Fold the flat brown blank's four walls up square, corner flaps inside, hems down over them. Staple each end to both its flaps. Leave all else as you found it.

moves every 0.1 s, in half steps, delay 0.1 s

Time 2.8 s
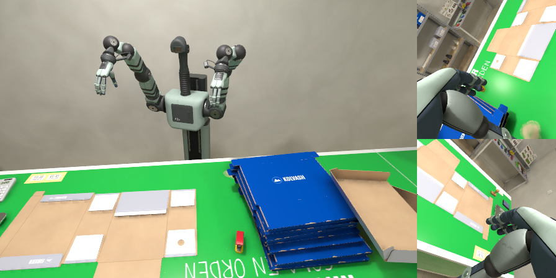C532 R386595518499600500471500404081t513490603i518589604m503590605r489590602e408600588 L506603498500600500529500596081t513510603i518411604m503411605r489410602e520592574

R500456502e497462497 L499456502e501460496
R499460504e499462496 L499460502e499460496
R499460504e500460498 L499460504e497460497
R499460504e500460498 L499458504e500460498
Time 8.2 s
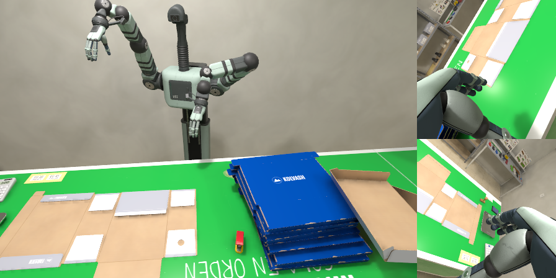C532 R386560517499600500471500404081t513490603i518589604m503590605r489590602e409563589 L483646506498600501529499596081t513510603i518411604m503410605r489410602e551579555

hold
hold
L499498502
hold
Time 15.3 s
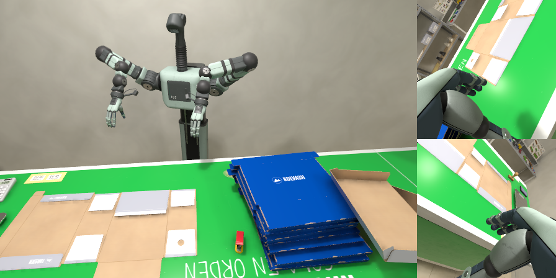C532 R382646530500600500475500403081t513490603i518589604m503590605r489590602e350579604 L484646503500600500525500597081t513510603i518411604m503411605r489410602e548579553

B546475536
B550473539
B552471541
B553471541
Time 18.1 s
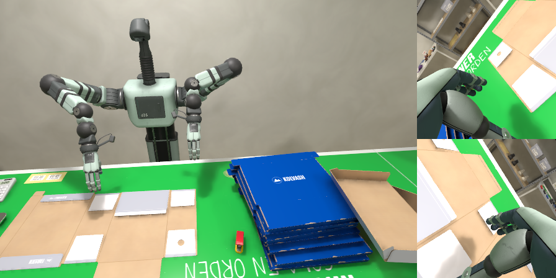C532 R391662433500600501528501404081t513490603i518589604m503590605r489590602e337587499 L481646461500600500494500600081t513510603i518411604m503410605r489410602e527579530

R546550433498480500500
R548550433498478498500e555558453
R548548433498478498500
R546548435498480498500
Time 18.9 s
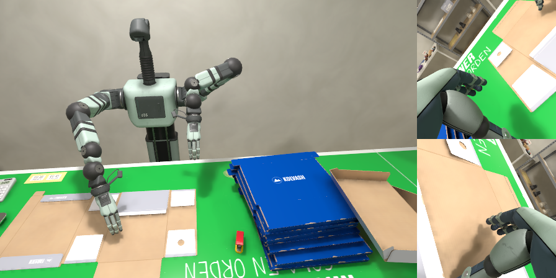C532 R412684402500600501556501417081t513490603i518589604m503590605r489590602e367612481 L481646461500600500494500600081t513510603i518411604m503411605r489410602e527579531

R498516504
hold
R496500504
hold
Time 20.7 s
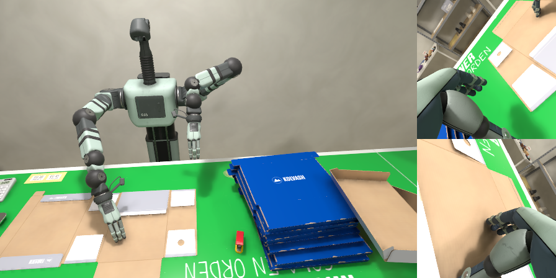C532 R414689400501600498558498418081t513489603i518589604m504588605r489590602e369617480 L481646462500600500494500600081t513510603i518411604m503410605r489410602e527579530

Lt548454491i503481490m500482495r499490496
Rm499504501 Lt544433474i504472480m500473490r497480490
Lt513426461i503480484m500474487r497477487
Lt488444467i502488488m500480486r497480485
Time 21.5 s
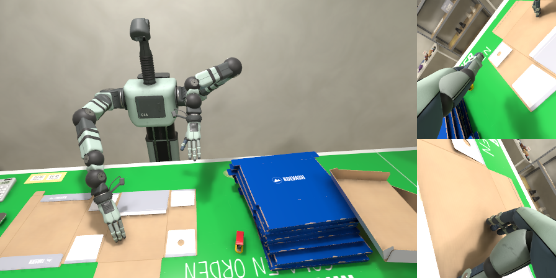C532 R414689400501600497558497418081t513490603i518589604m503589605r489590602e369617480 L481646462500600500494500600025t551415563i522383586m503372586r485379583e527579530

L485542459510500501500t496499501
R498518504t501500500 L478560438512500501500t498500500
L478566432512500501500
L478566436514500501500
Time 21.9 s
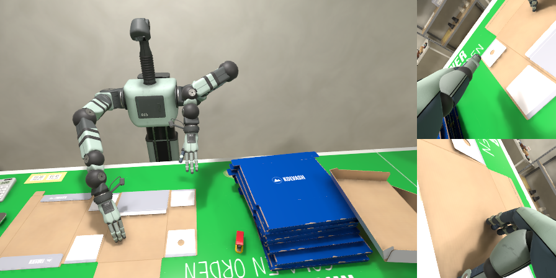C532 R414689400501600497558497418081t513489603i518589604m503591605r489590602e369617480 L478656452500600507494493600023t546413563i522383586m503371586r485378582e522581521

R498518506t500501500m499503500 L478566436514500501500t501500500
Rm499502500 L480564437512500501500t500499500
L480564437512500501500
Rt500501500m499501500 L480566437512500503500t500499500
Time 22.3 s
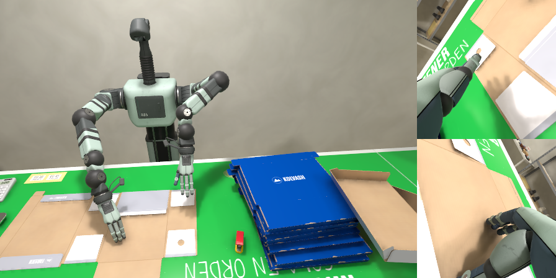C532 R414689400501600497558497418081t513490603i518589604m503592605r489590602e368617480 L472672437499598519494481598023t547413562i522383586m503371586r485378582e507589502

Rt500502500 L478566436512502503500
Rt500503501m499500501 L483558449510500501500t501500500
Rt500504501 L494544472i501497497
Rt500505501 L501528488
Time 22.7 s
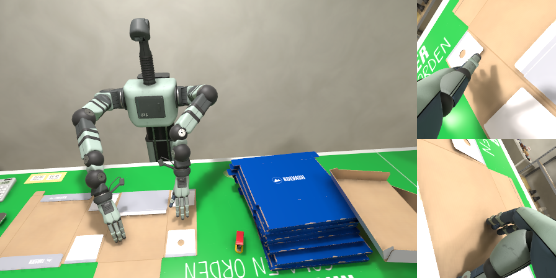C532 R414689400501600497558497418081t513490603i518589604m503591605r489590602e369617480 L469684427499596527494473596023t547413562i522383585m503371586r485378582e498598494

R498518506m499500501 Li500497497
Lt499500500i500498497
Rt500503500m499498501 Li500498497
Rt500502500
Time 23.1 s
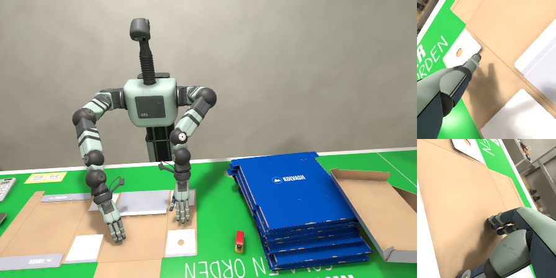C532 R414689400501600498558498418081t513492603i518589604m503592605r489590602e369617480 L469686426498597526494474596024t547413562i522380583m503371586r485378582e497601493

Rm499498502 Li500498498
Rt500503501m499498502 Li500498497
Rm499498502 L500502498i500498498
Rm499497501 Li500498497
L500502498i500498498
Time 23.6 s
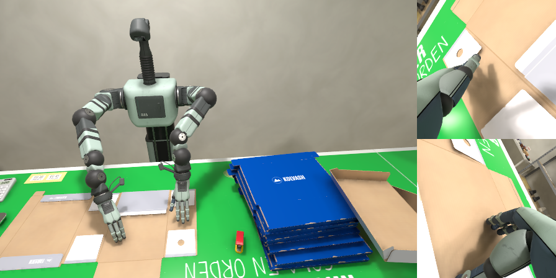C532 R414689400501600497558497418081t513492603i518589604m503591605r489590602e369617480 L469686426498597526494474596025t546413562i522379582m503371586r485378582e497601493

Li500500499
Rt500502500 Li500501501
hold
L500502500
Rt500503501m499497502 L500504500
Rm499496502 L500508500
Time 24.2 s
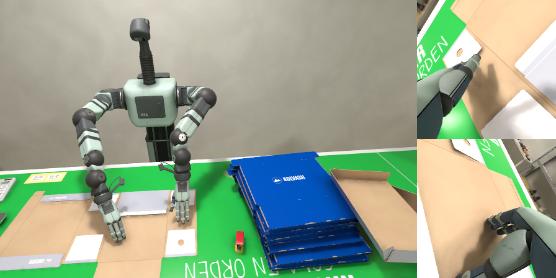C532 R414689400501600498558498418081t513492603i518589604m503591605r489590602e369617480 L469686426498597526494474596025t546413562i522379581m503371586r485378582e497601493

L500508500
L498508500
Rt500502500 L498508500
L500510500
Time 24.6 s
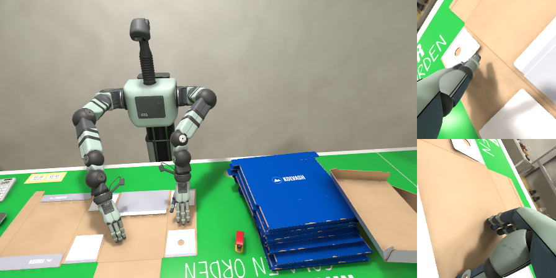C532 R414689400501600497558497418081t513492603i518589604m503590605r489590602e369617480 L469688426498597526494474596025t546413562i522379581m503371586r485378582e497602492

Rm500496501 L500510500
Rt500502501 L500508500
Rm500495501 L500508500
Rt500503501 L500508500e502514496
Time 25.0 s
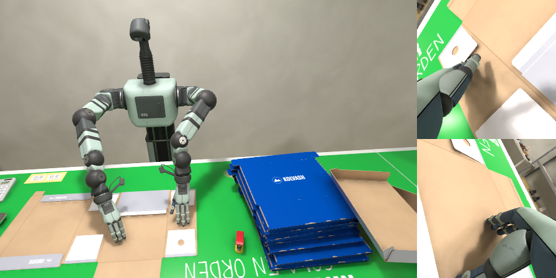C532 R414689400501600497558497418081t513492603i518589604m503590605r489590602e369617480 L469690426498597526494474596025t546413562i522379581m503371586r485378582e496603492

Rt500502500 L500498500m501500500e496502498
hold
L498500500m500501501
hold
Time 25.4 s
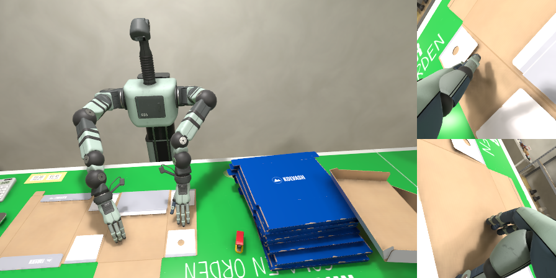C532 R414689400501600498558498418081t513492603i518589604m503590605r489590602e369617480 L469690426498597526494474596025t546413562i522379581m504371585r485378582e497603492

Rt500503501m499495502
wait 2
Rm499494502 L498502502500502500500
Rt500502500
L500502496
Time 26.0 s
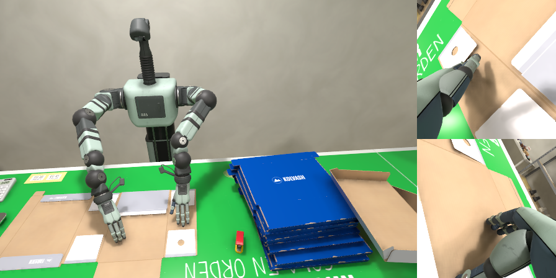C532 R414689400501600497558498418081t513492603i518589604m503590605r489590602e369617480 L469690426498597525495475597025t546413562i522379581m503371585r485378582e497603492

L501502490m501501502
Rm500494502 L499502486
Rt500502501 L499502484
L501502484m500502502
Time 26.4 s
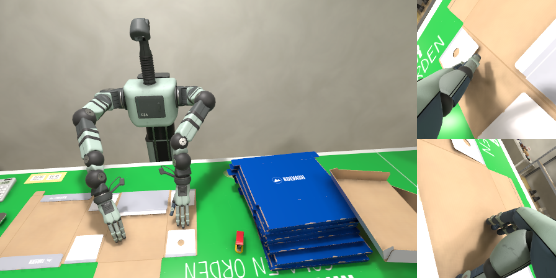C532 R414689400501600497558497418081t513492603i518589604m503590605r489590602e369617480 L469690424498597525495475597025t546413562i522379581m504371586r485378582e495603491

L501502484500500500500m500503503
Rt500502500 L501496490492500499500m500502502
L500490494484500499500m500499499
Rm500493501 L501486492478500499500m500497496
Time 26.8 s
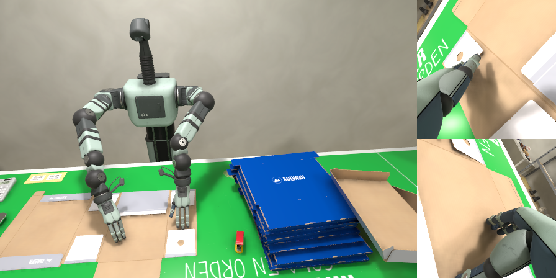C532 R414689400501600497558497418081t513492603i518589604m503590605r489590602e369617480 L469689421499598521495479598023t546413562i522379581m504375590r485378582e494604491

L499484490476500498500m500495494
L499484484478498499500
L501484478478500499500m499493493
R496520508 L502484472478500499500
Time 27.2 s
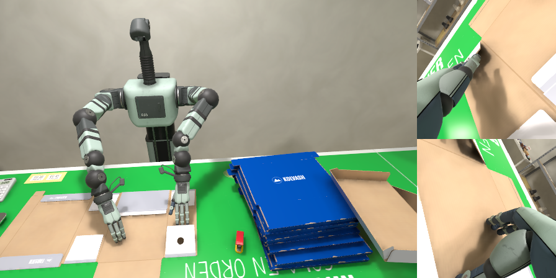C532 R414689400501600498558498418081t513492603i518589604m504590605r489590602e369617480 L469686417500600502495498600025t546413562i522379581m504371586r485378582e499601493

L502480462476500498500m500499500
Rm499493502 L503482448476500496500m500501501
L504488436478500497500
L505500426478500499500
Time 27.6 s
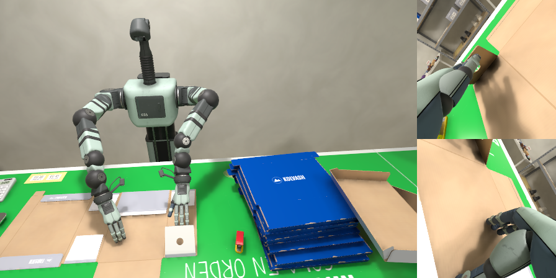C532 R414689400501600498558498418081t513492603i518589604m503590605r489590602e369617480 L470682407501599486495514599025t546413562i522379581m504371586r485378582e499602493

L505512420478500499500
L507518424486500499500
L506520432
L503512454500500500500
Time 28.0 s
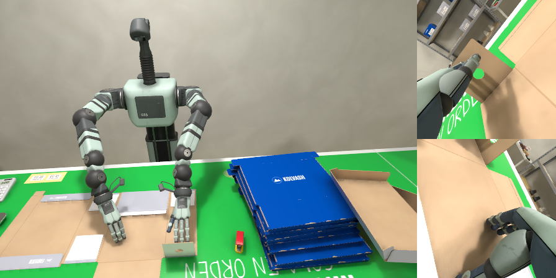C532 R414689400501600497558497418081t513492603i518589604m503590605r489590602e369617480 L471685390501597475495525597025t546413562i522379581m504372586r485378582e491613488

L495488510506500500500
L494464558512500501500
L495452582514500501500e553422523
L493456586516500501500e548432529
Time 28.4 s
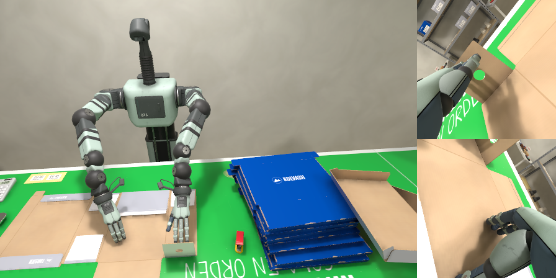C532 R414689400501600497558497418081t513492603i518589604m503590605r489590602e369617480 L471681394501598480495520598025t546413562i522379581m504371586r485378582e490611488

Rm500493502 L492470556512500501500
hold
L498502504
hold
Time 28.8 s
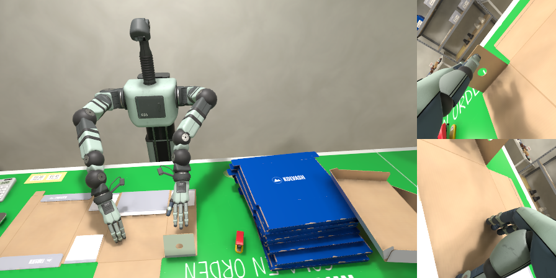C532 R414689400501600497558497418081t513492603i518589604m503590605r489590602e369617480 L470676404501599486495514599025t546413562i522379581m504371586r485378582e497601492

hold
Rm500492502
hold
hold
hold
hold
hold
hold
hold
hold
Rm499492502
Rt499502500
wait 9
Rm500492503
hold
hold
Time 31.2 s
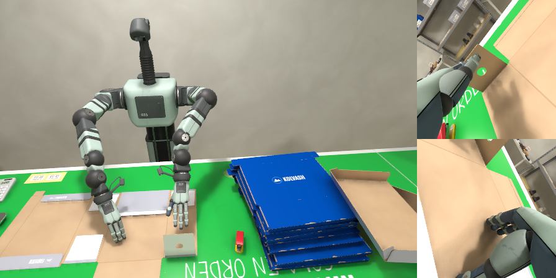C532 R414689400501600497558497418081t513493603i518589604m503590606r489590602e369617480 L470676404501599487495513599025t546413562i522379581m504371586r485378582e497601493

Rm500492502
Rt500501500
Lt505502501i500501501
Rm500493501 Lt521519509i499503503m500503502r500501500
Lt524548523i497507506m500508504r501503502
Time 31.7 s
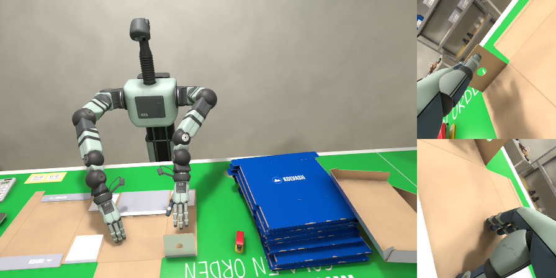C532 R414689400501600497558497418081t513493603i518589604m503589606r489590602e369617480 L470676404501599487495513599026t549414563i522380582m504372586r485379582e497601493

Rt501500501 Lt504575532i496509507m500513504r503507504
Lt467588525m500511502r504507504
Lt445573507r503504502
Rm500494501 Lt457542496m500505500r501503501
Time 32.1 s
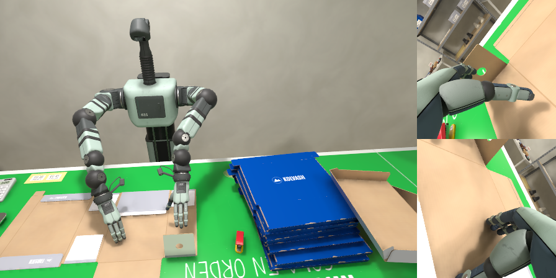C532 R414689400501600497558497418081t513493603i518589604m504589606r489590602e369617480 L470676404501599487495513599081t549499599i518389589m504386591r489386587e497601493

Lt476522490
Rt501501500 Lt491509493
Lt500504497i500506505m500506505r500507506
Rt501500500m499494501 L502530506506500500500t499493505i500512509m500511508r500511509
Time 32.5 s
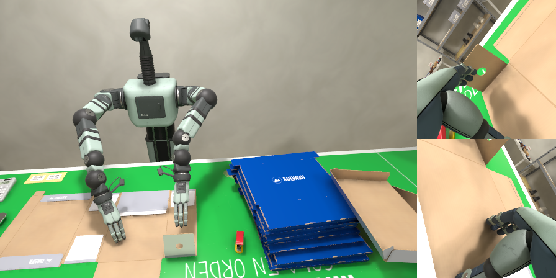C532 R414689400501600498558498418081t513494603i518589604m504589605r489590602e369617480 L470676404501599487495513599081t514530591i518390589m504390591r489389588e497601493

L505566514512500501500t498491507r500509507
Rt501500500 L505574516510500501500r500506504
L501560514
L497534516
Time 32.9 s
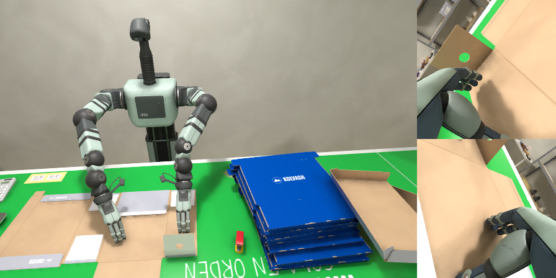C532 R414689400501600498558498418081t513493603i518589604m503589605r489590602e369617480 L471689407500600493495507600081t513522597i518401598m504400599r489399596e497606491

L497512520
Rm499495502 L497502522t501500500
Rt501501500 L499500522t501500500
L499490516
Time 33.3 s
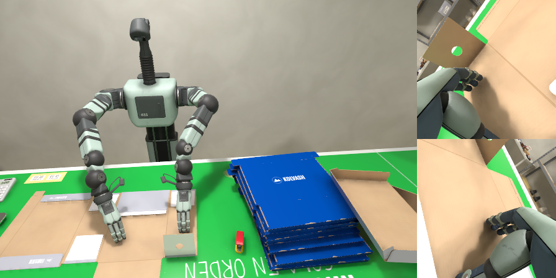C532 R414689400501600498558498418081t513494603i518589604m503590605r489590602e369617480 L471691411500600493495507600081t513518599i518401598m504401599r489400597e499607492

L497478514t500502498
L495468514504500500500t499505497
L495466516508500501500t499508496
Rt502501501 L497476518510500501500t500510496
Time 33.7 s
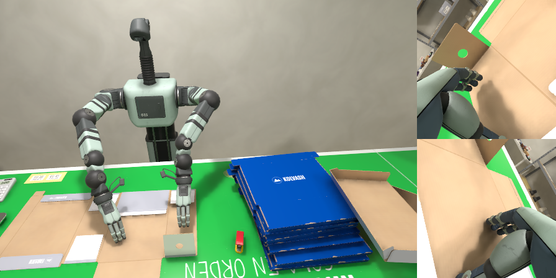C532 R414689400501600498558498419081t513493603i518589604m503589605r489590602e369617480 L471686413500600494495506600081t513514600i518401598m504401599r489400597e500603493

L497484522510500501500t500511495
L496478532506500500500t501506497
L493470546t500499500e525476520
L492468560t501497501
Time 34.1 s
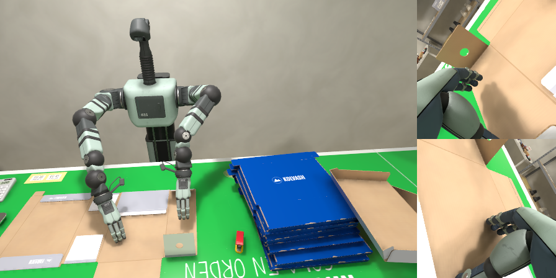C532 R414689400501600498558498419081t513494604i518589604m503589605r489590602e369617480 L470681420500600500494500600081t513524596i518401598m504401599r489400597e501598495

Rt502500500 L493474572t499497502
L493484574t500499501
L493494572
Rm500495502 L493510576
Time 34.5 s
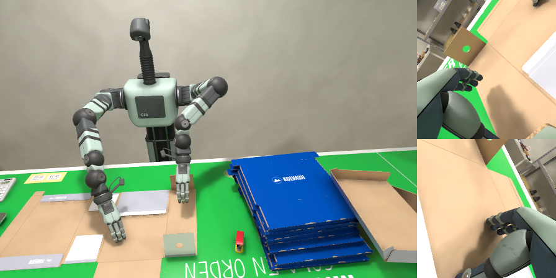C532 R414689400501600498558498419081t513494604i518589604m503589605r489590602e369617480 L470676437500600499494501600081t513520598i518401598m504401599r489400597e510591503

L493524578
L496510524
L501482452t499500500
L503468416
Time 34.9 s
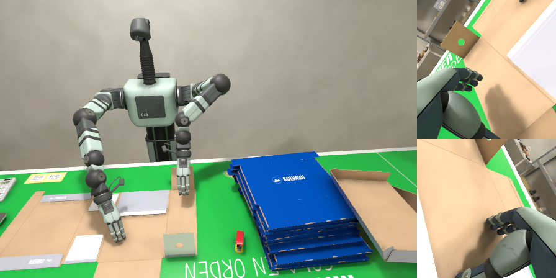C532 R414689400501600497558498418081t513494604i518589604m504590606r489590602e369617480 L469678444500600500494500600081t513520598i518401598m504401599r489400597e512590505

L504466412
Rt502500500 L502476440e483512485
Rm499496501 Le496510494
hold
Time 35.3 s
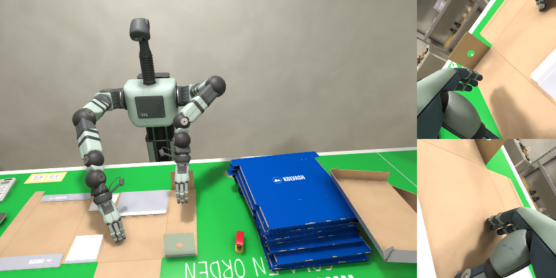C532 R414689400501600497558497418081t514493603i518589604m504589606r489590602e369617480 L470672429500600500494500600081t512520598i518401598m504401599r489400597e507591501

L500500500
R495520510
Rm499496501
Rt501501500
hold
Rt501500500 L498500502
hold
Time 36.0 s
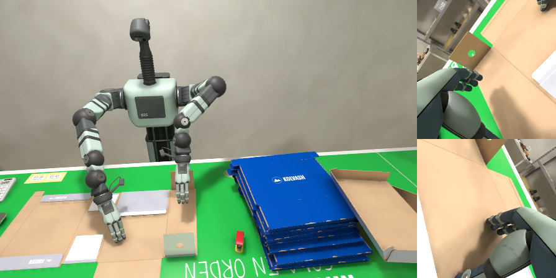C532 R414689400501600498558498418081t513493603i518589604m503590605r489590602e369617480 L470673429500600500494500600081t512520598i518401598m504401599r489400597e507591501

Rm499496502
hold
hold
L498500500
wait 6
R496476506 L499514478500516500500
R494438508506502502500 L499530454500532500500
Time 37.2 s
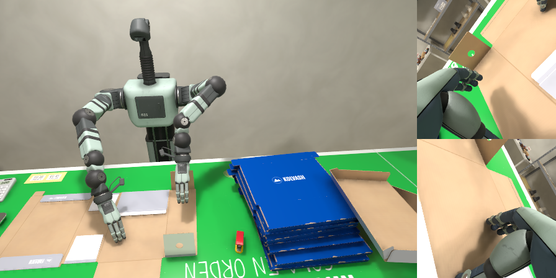C532 R414689401500600498558498418081t514493603i518589604m503590606r489590602e369617480 L470673429500600500496500600081t512520598i518401598m504401599r489400597e507591501

R481438515508514503500t499498500m500499499 L503536448500536500500
R464470534514524505500t499497500m501502499 L501532452498536500500
R453486539516528505500t499497500m501503499 L499530454498536500500
R450490537514528505500 L499532454498536500500
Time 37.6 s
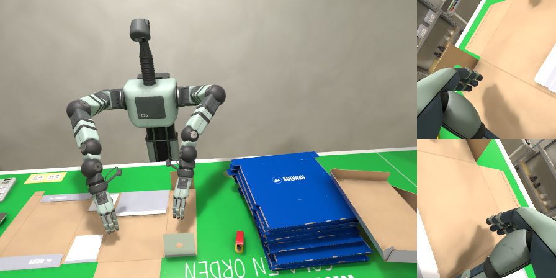C532 R408680405498600506547506412081t513491603i518589604m503588606r489590602e365607482 L470681417500600501523499597081t512520598i518401598m504401599r489400597e506598497

R452492537514528505500 L501534450498536500500
R454492537516528505500 L503536454498534500500
R454490535516528505500 L502534474498520500500
R454492537516528505500 L500532494
